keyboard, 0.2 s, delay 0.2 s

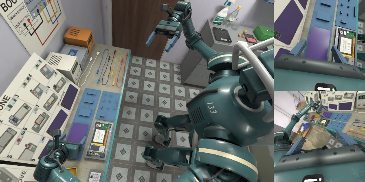R 153 412 502, -50 48 -72, -60 41 69, 110. L -203 708 145, 8 78 62, 99 0 -12, 87. Base. Camera 750, 12 85 52, 99 -14 0

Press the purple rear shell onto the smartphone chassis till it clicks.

L> f10 s1
